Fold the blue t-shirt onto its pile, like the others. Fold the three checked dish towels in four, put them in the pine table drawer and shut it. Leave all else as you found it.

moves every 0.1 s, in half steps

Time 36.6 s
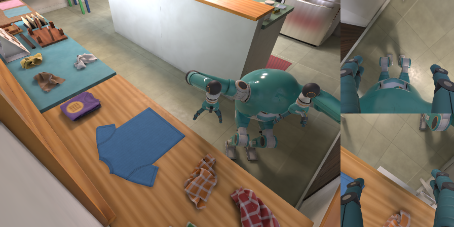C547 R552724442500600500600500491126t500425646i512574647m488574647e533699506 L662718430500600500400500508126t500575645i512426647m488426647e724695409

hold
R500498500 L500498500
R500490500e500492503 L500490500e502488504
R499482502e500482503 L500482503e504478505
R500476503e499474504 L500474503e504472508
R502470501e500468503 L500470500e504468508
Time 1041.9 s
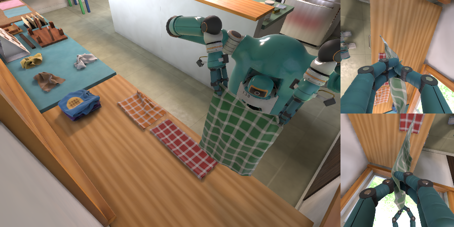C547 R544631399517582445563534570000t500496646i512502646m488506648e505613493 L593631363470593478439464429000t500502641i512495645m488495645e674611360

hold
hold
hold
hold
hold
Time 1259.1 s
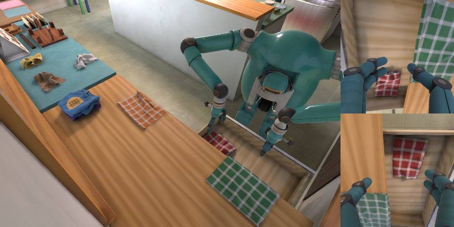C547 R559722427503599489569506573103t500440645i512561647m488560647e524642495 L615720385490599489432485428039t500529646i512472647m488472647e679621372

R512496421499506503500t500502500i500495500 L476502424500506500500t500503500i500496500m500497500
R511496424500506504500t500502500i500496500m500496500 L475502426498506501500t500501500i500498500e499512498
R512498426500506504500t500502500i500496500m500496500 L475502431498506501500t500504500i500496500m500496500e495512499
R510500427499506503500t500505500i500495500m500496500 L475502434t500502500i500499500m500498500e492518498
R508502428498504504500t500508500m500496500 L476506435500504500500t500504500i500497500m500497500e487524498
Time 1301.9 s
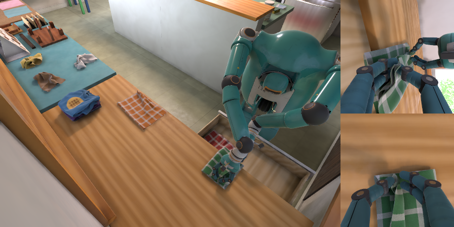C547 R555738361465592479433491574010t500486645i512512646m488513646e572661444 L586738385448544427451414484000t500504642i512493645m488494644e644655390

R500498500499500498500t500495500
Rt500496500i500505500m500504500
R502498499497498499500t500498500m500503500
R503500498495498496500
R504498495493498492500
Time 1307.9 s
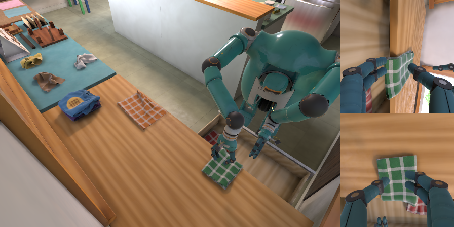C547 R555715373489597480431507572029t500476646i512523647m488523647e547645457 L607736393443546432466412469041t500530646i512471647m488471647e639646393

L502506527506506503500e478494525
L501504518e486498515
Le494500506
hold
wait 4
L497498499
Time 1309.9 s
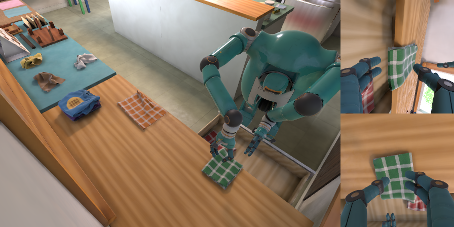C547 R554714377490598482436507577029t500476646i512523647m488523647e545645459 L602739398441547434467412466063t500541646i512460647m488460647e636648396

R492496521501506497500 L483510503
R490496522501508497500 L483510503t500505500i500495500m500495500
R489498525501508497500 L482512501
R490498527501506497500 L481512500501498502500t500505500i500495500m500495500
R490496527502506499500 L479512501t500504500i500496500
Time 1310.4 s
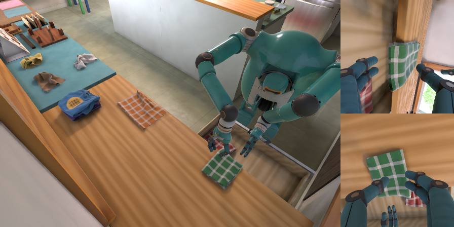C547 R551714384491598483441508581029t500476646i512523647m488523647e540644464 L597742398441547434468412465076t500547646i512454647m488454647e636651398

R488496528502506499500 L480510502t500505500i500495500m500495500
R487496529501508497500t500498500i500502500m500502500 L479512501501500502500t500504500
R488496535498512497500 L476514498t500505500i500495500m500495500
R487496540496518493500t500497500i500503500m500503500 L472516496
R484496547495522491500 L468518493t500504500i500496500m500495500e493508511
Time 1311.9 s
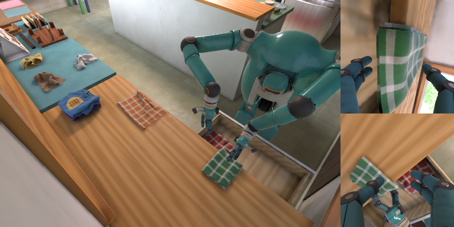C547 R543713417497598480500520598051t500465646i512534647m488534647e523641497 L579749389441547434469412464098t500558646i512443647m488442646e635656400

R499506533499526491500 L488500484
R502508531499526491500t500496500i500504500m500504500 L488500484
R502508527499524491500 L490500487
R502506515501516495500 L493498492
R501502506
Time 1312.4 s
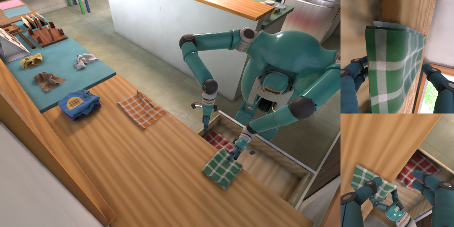C547 R544715424500598480520520596059t500461646i512537647m488538647e522641505 L576749386441547434469412465099t500559646i512443647m488442646e635656399

R500500500500500500500
hold
R500500500
hold
R500502500 L500502500
L501504502
R500502500
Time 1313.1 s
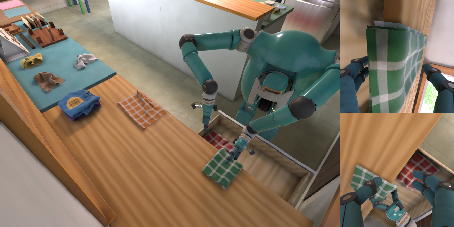C547 R543715424500598480520520596060t500461646i512538647m488538647e522641505 L576750386441547434469412465099t500559646i512443647m488442646e635656399

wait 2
L500498500t500497500i500501500m500502501
L501496502t500490500i500506500m500508501
L503494501t500497500i500504500m500504500
L503494501t500495500i500503500m500504500
L501494502t500486499i500511500m500511500
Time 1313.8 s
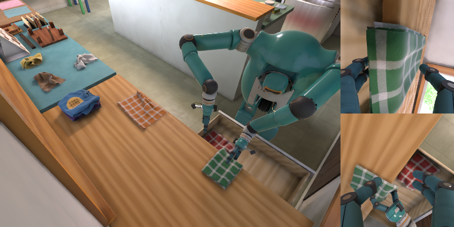C547 R544715424500598480520520596060t500461646i512538647m488538647e522641505 L577749387441547434469412465088t500553646i512447647m488448647e635656399

L501496502t500499500i500504500m500503500
L504496502t500502500
L504496502t500501500i500503500m500503500
L502496503t500501500i500502500m500501500
L505496504t500495500i500504500m500504500
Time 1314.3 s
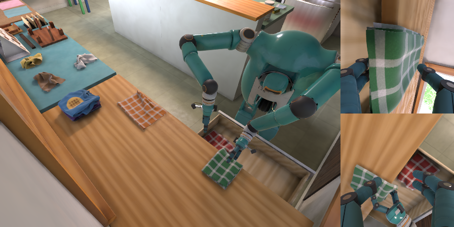C547 R544715424500598480520520596060t500461646i512538647m488538647e522641505 L577747387441547434469412465077t500548646i512454647m488454647e635655399

L505496504t500484499i500512499m500512499
L505496504t500496500i500504500m500504500
L506496506i500501500m500501500
L506494506t500502500i500499500m500499500
L505494504i500501500m500501500
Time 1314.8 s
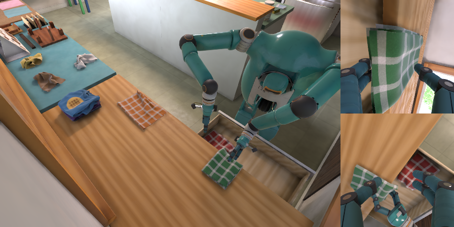C547 R544715424500598480520520596060t500461646i512538647m488538647e522641505 L579746389441547434469412464066t500542646i512459647m488459647e635653398

L504494502t500496500i500504500m500504500
L502494503t500496500
L502494503t500487498i500510499m500510499
L504494502t500491499i500507499m500508499
L504494502t500495499
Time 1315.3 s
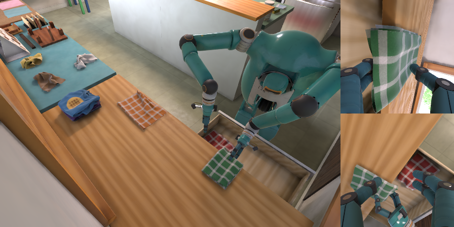C547 R544715424500598480520520596060t500461646i512538647m488538647e522641505 L580745390441547434469412464048t500531645i512466646m488466646e635652398

L504494502t500503501i500501500m500501500
L505494504t500501501m500501500
L505496504t500496500i500503500m500504500
L503498505499500498500t500492499i500505500m500505500
L503498505t500499500i500503500m500503500
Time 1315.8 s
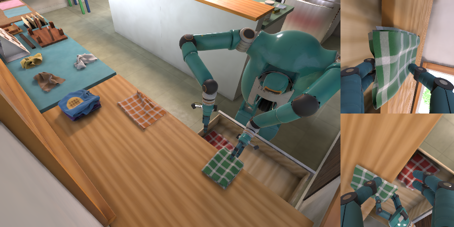C547 R544715424500598480520520596060t500461646i512538647m488538647e522641505 L581743391441547434469412465042t500528645i512470646m488468647e635651398

L503496505t500495499i500504499m500504499
L504496502t500489497i500509498m500509498
L503496501t500500501i500500501m500501500
L501496502t500496500i500504500m500505500
L501496502t500506502i500498501m500500501
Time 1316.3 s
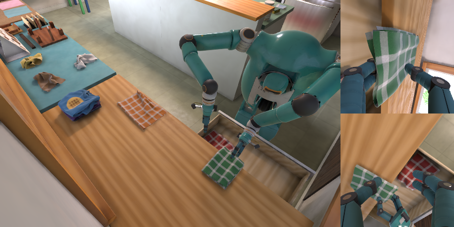C547 R544715424500598480520520596060t500461646i512538647m488538647e522641505 L581742392441547434469412465032t500523645i512474646m488474646e635650398

Lm500500501
L500498500
hold
hold
L500502500t500497500i500503500m500503500
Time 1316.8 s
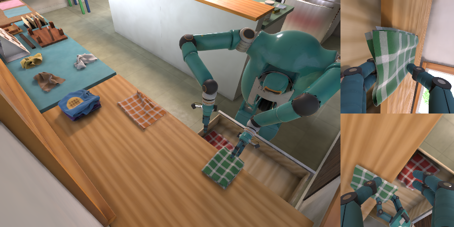C547 R544715424500598480520520596060t500461646i512538647m488538647e522641505 L582742392441547434469412465036t500527646i512474646m488474647e635650398

Lt500494499i500504500m500505499
L498504501t500497500i500502500m500503500
L498504501t500496499i500502499m500503499
Lt500488496i500509497m500510497
L500502500t500496500i500504500m500504500
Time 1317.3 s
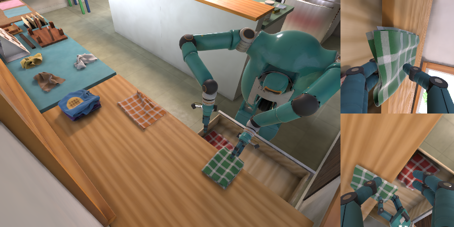C547 R544715424500598480520520596060t500461646i512538647m488538647e522641505 L581743392441547434469412465018t500517643i512481645m488482645e635651398

L500504500t500498501m500503501
L500506500t500500502i500501502m500501502
Lt500497501i500503501m500503501
L500504500t500496500i500504500m500504500
L500504500t500496500i500505500m500505500
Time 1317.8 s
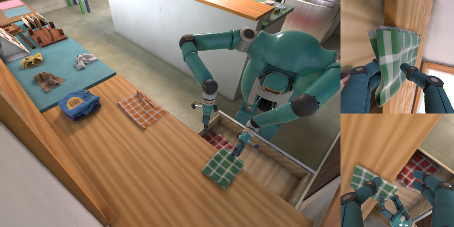C547 R544715424500598480520520596060t500461646i512538647m488538647e522641505 L581744392441547434468412465012t500514645i512484646m488485647e635652398

L500504500i500505500m500505500
Li500505500
Lt500494498i500505498m500506498
Lt500485493i500511495m500512495
Lt500476487i500517492m500520491
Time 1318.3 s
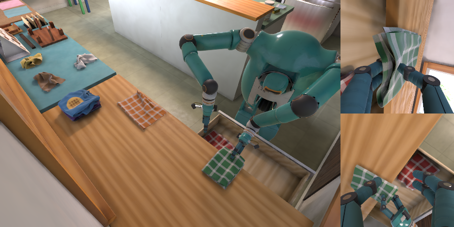C547 R544715424500598480520520596060t500461646i512538647m488538647e522641505 L582744392441547434468412465001t500508644i512491645m488489646e635652398

L499500498t500475485i500519491m500523489
hold
hold
Li500520490
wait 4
L507484500509500492500
L515466503517500485500
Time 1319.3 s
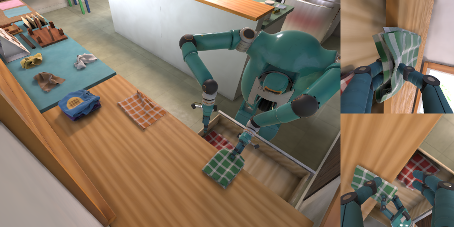C547 R544715424500598480520520596060t500461646i512538647m488538647e522641505 L582743392442550435467413463000t500508644i512490645m488491646e636650397

L521458504522502482500
L522460506521502481500e537436460
L524458505519502482500
L524460502519502484500
L525460499516502484500
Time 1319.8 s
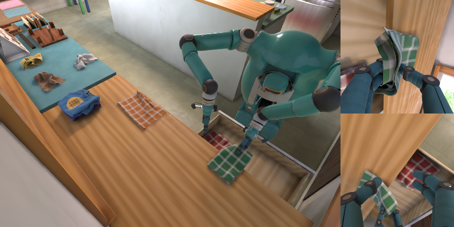C547 R544715424500598480520520596060t500461646i512538647m488538647e522641505 L589732394451570448453428449000t500507644i512490645m488490646e644632388

L525462499516500484500
L526466496516500484500
L526470494517502485500e531442493
L528472493515502486500
L529476494512500488500
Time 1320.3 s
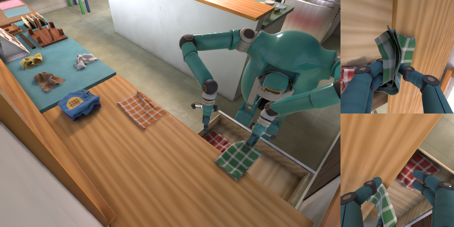C547 R544715424500598480520520596060t500461646i512538647m488538647e522641505 L596723393461583459443444440000t500507643i512490645m488490646e653617386

L531482493508500490500
L532482491508500490500
L531482489509500492500
L530486487511502491500e527468498
L528490484510502489500e525470499
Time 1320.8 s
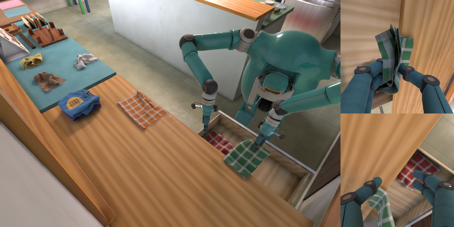C547 R544715424500598480520520596060t500461646i512538647m488538647e522641505 L605719391468589467438454436000t500507643i512490645m488490646e661608384

R500500500 L526492480508500490500e532486491
L525496476506500494500e541502478
L525502476502502496500e545514471
L526502473501502497500e548518472
L525498471502502499500e546508480
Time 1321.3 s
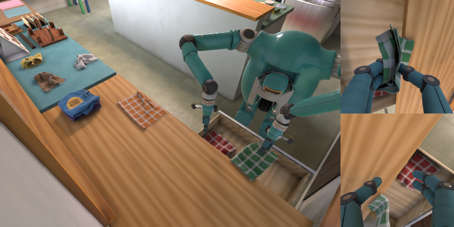C547 R544715424500598480520520596060t500461646i512538647m488538647e522641505 L612718385472592472435460435000t500507643i512490645m488490646e672609378

L527502470502502499500e546510480
L528504469502502499500e548516479
L530504468502502499500e545512482
L528504469501502497500e543512486
L518504483501502497500
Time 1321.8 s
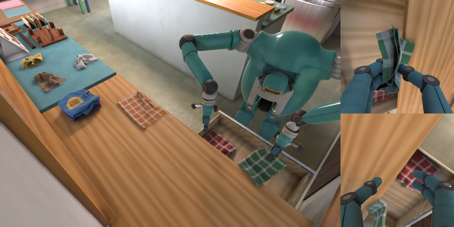C547 R544715424500598480520520596060t500461646i512538647m488538647e522641505 L619719377472593474434462435000t500507643i512490645m488490646e684612374

L505500492
hold
hold
hold
hold
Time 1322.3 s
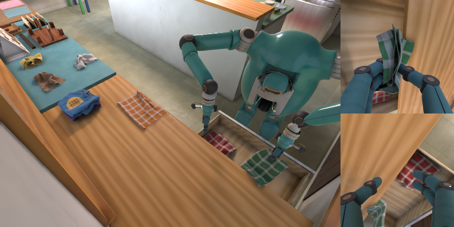C547 R544715424500598480520520596060t500461646i512538647m488538647e522641505 L620719376473593474433463436000t500507643i512490645m488490646e685612373

L500498500
L497498499
hold
L499500498
hold
hold
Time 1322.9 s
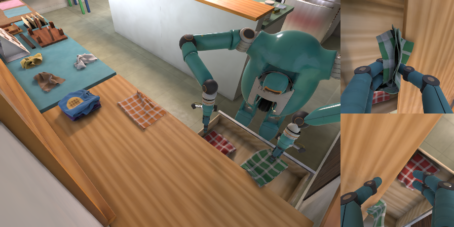C547 R544715424500598480520520596060t500461646i512538647m488538647e522641505 L620719375473593474433463436000t500507643i512490645m488490646e685612373

hold
hold
L516500504
L531500509499500503500
L537502508
L536504506498500501500
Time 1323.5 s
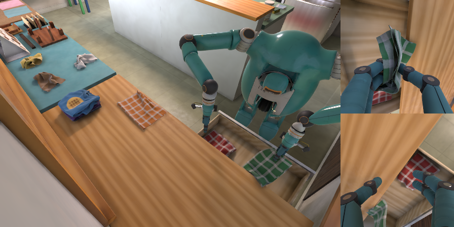C547 R544715424500598480520520596060t500461646i512538647m488538647e522641505 L626719377472592474434461436000t500507643i512490645m488490646e691613372

L532504502498500501500e543520491
L529504502498500501500
L528504497498500501500
L525506495498502504500
L524510493496502505500
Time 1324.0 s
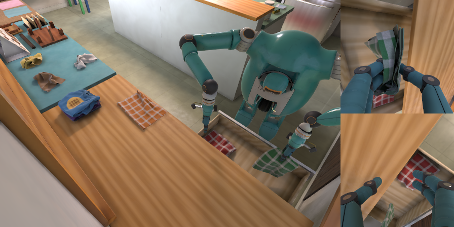C547 R544715424500598480520520596060t500461646i512538647m488538647e522641505 L634721376469591472434458438000t500507643i512490645m488490646e701617371

L522516490496500505500e535530493
L521522488494500506500e540542493
L519526489494500506500
L511516491496500505500
hold
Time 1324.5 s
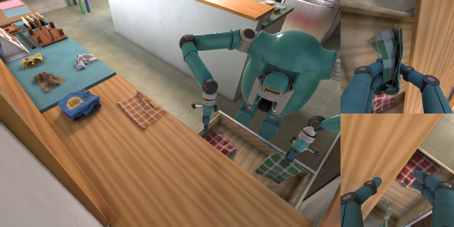C547 R544715424500598480520520596060t500461646i512538647m488538647e522641505 L638726374466588468436453439000t500507643i512490645m488490646e709625369

hold
hold
hold
hold
hold
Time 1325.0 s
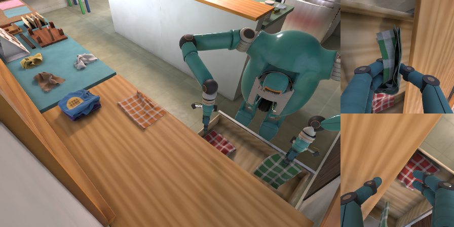C547 R544715424500598480520520596060t500461646i512538647m488538647e522641505 L638725374466588468436453439000t500507643i512490645m488490646e709625369

hold
hold
hold
hold
hold
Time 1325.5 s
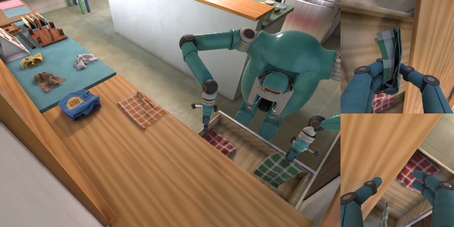C547 R544715424500598480520520596060t500461646i512538647m488538647e522641505 L638725374466588468436453439000t500507643i512490645m488490646e709625369

hold
hold
hold
hold
hold
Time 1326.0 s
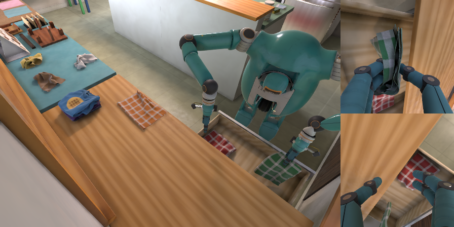C547 R544715424500598480520520596060t500461646i512538647m488538647e522641505 L638725374466588468436453439000t500507643i512490645m488490646e709625369

hold
hold
hold
hold
hold
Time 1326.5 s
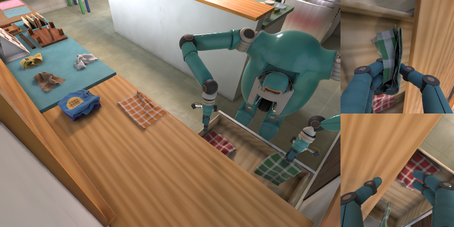C547 R544715424500598480520520596060t500461646i512538647m488538647e522641505 L638725374466588468436453439000t500507643i512490645m488490646e709625369

hold
hold
hold
hold
hold
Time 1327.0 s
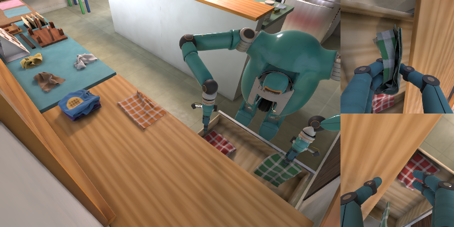C547 R544715424500598480520520596060t500461646i512538647m488538647e522641505 L638725374466588468436453439000t500507643i512490645m488490646e709625369

hold
hold
hold
hold
hold
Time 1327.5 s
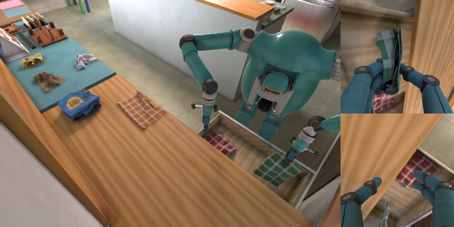C547 R544715424500598480520520596060t500461646i512538647m488538647e522641505 L638725374466588468436453439000t500507643i512490645m488490646e709625369

hold
hold
L502500499
L507500496 B499498498
L513500490500498500500 B499495496
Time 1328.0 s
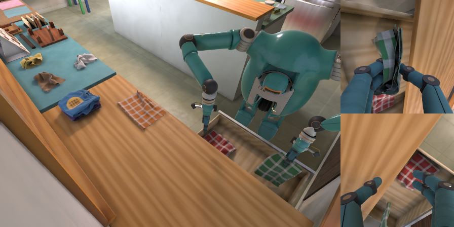C547 R543715424500598480520520596060t500461646i512538647m488538647e522641505 L638726373466588468436453439000t500507643i512490645m488490646e710625370

L516498488 B498493495
L521498485500498500500 B497491493
L528500481500496500500 B496489491
L533500477500496500500 B496487490
L535500476500496500500e534492509 B496486490
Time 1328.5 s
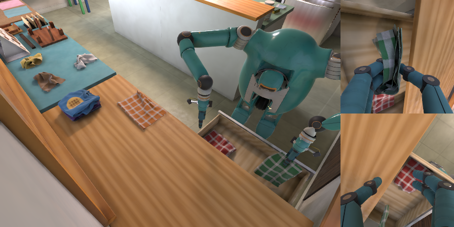C547 R538715433499598480523520595060t500461646i512538647m488538647e519641513 L638725373466588468436453439000t500507643i512490645m488490646e711624374

L534500476500496500500e532492510 B496486489
L534500476500496500500e535494511 B496486489
L534498475500496500500e537496512 B496486489
L532500476500494500500e532496512 B496487490
L530500480e527496511 B496488491
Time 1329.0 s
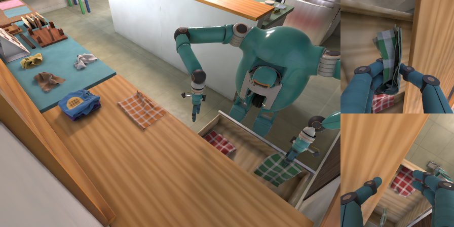C547 R531715444498598480527520594060t500461646i512538647m488538647e515641525 L638725374466588468436453439000t500507643i512490645m488490646e711623381

L526500482500498500500 B497489492
L520500483500498500500 B498491493
L514500488 B498494495
L509500491500498500500
B500499499
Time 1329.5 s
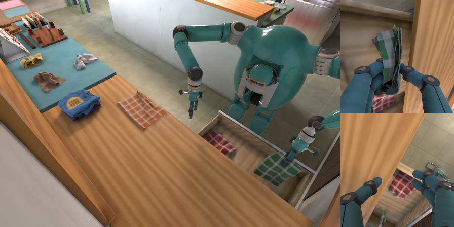C547 R528715449498598480529520594060t500461646i512538647m488538647e514641532 L638725374466588468436453439000t500507643i512490645m488490646e711622385

L502500499
hold
hold
hold
hold
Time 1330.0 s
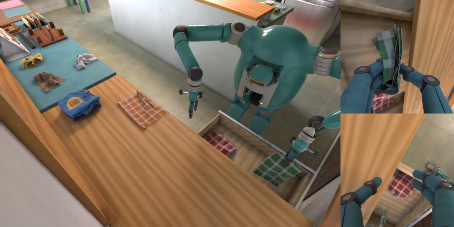C547 R528715449498598480529520594060t500461646i512538647m488538647e513641532 L638725374465588468436453439000t500507643i512490645m488490646e711622384

hold
hold
hold
L496494491500502500500
L492488479498506501500
L490492475498506501500e507500503
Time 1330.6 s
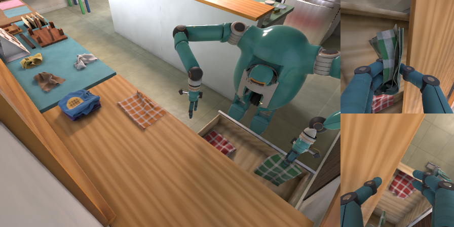C547 R528715449498598480529520594060t500461646i512538647m488538647e513641532 L637724371465588468435452441000t500507643i512490645m488490646e711621385

L491498477500506500500e504506499
L491502477502506499500e499504498
L490500475500506500500e493502497
L489498478499506498500e493502497
L490504480500506497500e492504496
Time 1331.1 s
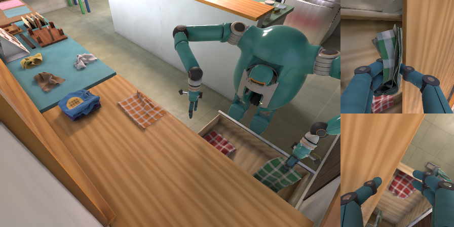C547 R528715449498598480529520594060t500461646i512538647m488538647e513641532 L634724365464588471431453445000t500507643i512490645m488490646e710622384

L489502478500506500500e492504496
L488500477500508500500e493504497
L487502475500508500500e492506496
L486498473500506500500e488502497
L486504473502506499500
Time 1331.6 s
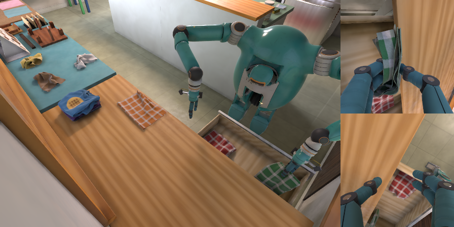C547 R528715449498598480529520594060t500461646i512538647m488538647e513641532 L630725358462589474427454449000t500507643i512490645m488490646e708623383

L483500470499506498500
L484502472499508498500e484506495
L485504476502508499500e488510494
L490504483502506499500
L493506487500506500500
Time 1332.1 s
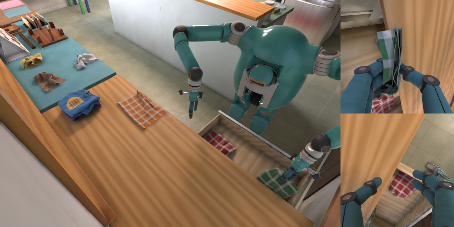C547 R528715449498598480529520594060t500461646i512538647m488538647e513641532 L627726352462589477423455454000t500507643i512490645m488490646e703624382

L498510494
L503520500
L505526504
L506528505
L504518505
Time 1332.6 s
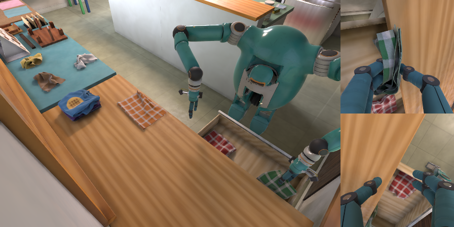C547 R528715449498598480529520594060t500461646i512538647m488538647e513641532 L627732352461589477423455455000t500507643i512490645m488490646e702628381

hold
hold
hold
hold
hold
L503502500
